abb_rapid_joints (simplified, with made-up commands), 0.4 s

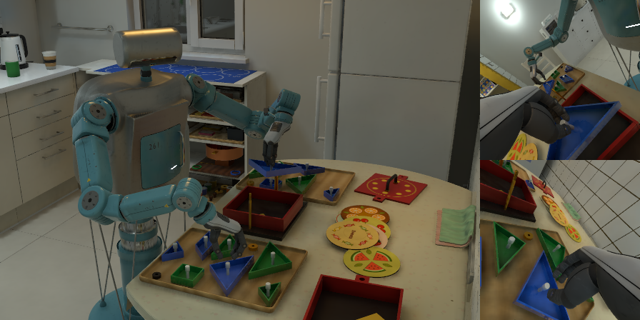R joints 51 33 -26 84 60 -76 -26, 597 -238 839, 0 0 -100, 69 72 0, 21, tips 15 28 124, 23 64 125, 6 65 125. L joints 51 42 -21 109 87 -97 -36, 461 210 945, 1 -1 -100, -14 99 -1, 4, tips 16 -36 124, 24 -55 125, 7 -56 125. Torso joints 245. Base. Camera 1395 -1309 1614, -54 77 -35, 82 57 -1
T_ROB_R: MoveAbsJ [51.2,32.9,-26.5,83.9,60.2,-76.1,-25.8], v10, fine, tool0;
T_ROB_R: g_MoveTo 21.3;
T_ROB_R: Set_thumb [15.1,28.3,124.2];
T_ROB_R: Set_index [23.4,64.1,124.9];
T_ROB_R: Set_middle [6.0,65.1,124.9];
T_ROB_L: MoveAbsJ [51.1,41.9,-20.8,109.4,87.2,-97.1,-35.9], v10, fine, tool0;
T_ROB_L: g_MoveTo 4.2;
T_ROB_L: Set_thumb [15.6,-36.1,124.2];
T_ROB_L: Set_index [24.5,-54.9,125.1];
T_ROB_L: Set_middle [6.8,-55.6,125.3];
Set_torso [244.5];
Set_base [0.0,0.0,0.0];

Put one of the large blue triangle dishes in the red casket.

T_ROB_R: MoveAbsJ [51.2,32.9,-26.5,84.0,60.2,-76.1,-25.8], v10, fine, tool0;
T_ROB_R: g_MoveTo 21.4;
T_ROB_R: Set_thumb [15.3,28.6,124.6];
T_ROB_R: Set_index [23.4,63.4,124.9];
T_ROB_R: Set_middle [6.0,64.6,125.0];
T_ROB_L: MoveAbsJ [42.9,41.9,-23.2,107.4,82.9,-89.8,-43.6], v200, fine, tool0;
T_ROB_L: g_MoveTo 0.0;
T_ROB_L: Set_thumb [16.4,-45.1,120.9];
T_ROB_L: Set_index [23.1,-49.7,123.3];
T_ROB_L: Set_middle [6.3,-50.5,123.1];
Set_base [0.0,-0.1,0.0];
